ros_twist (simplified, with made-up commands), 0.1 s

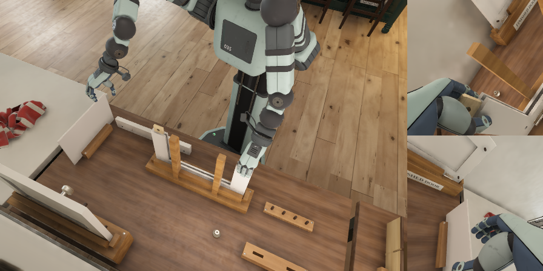R 561 -275 298, -4 -1 -100, 89 -45 -3, 54, tips 13 6 104, 18 72 105, 3 73 105, -10 73 102. L 444 280 247, 1 1 -100, -99 -14 -1, 19, tips 13 -22 104, 18 -54 105, 3 -53 106, -11 -51 102. Base. Camera 865 418 1007, -47 -35 -81, -64 77 4

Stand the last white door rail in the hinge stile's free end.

right_twist: {linear: {x: 0.097, y: -0.101, z: -0.075}, angular: {x: -0.06, y: -0.03, z: -0.73}}
right_gripper: {position: 0.039}
right_thumb: {thumb_x: 0.000, thumb_y: -0.018, thumb_z: 0.001}
right_index: {index_x: 0.000, index_y: 0.017, index_z: 0.001}
right_middle: {middle_x: 0.000, middle_y: 0.011, middle_z: 0.000}
right_ring: {ring_x: 0.000, ring_y: 0.000, ring_z: 0.000}
left_twist: {linear: {x: -0.001, y: -0.003, z: 0.113}, angular: {x: 0.00, y: 0.00, z: 0.00}}
left_gripper: {position: 0.032}
left_thumb: {thumb_x: -0.005, thumb_y: 0.033, thumb_z: -0.002}
left_index: {index_x: -0.001, index_y: -0.045, index_z: 0.000}
left_middle: {middle_x: 0.000, middle_y: -0.040, middle_z: 0.000}
left_ring: {ring_x: 0.000, ring_y: -0.038, ring_z: 0.000}
cmd_vel: {linear: {x: 0.000, y: 0.000}, angular: {z: 0.00}}
